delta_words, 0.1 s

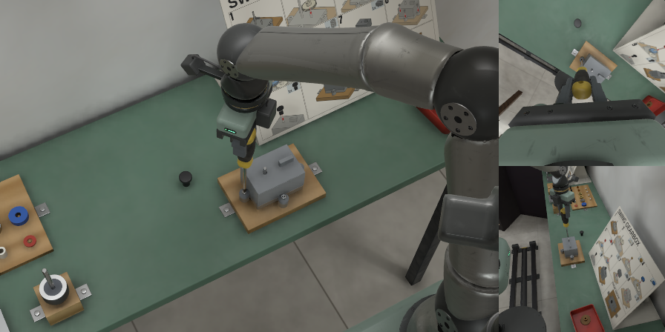R 5 1117 700, 0 100 0, 37 0 93, 31. Camera 1331, 1 86 50, 100 -1 0

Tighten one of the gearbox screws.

R up 1 away 1 tipaway 0 close 6
